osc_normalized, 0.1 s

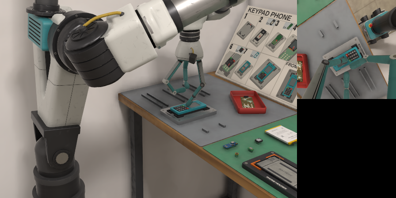R 441 20 39, 0 0 -100, -54 84 0, 9, tips 0 0 201, 14 8 146, -14 8 146. Camera -221 -925 537, 44 81 -39, 87 -49 -1

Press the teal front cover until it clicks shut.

[-0.022, -0.004, 0.082, 0.000, 0.000, 0.000, 0.86, 0.000, -0.006, 0.000, 0.000, 0.000, 0.000, 0.000, 0.000, 0.000]
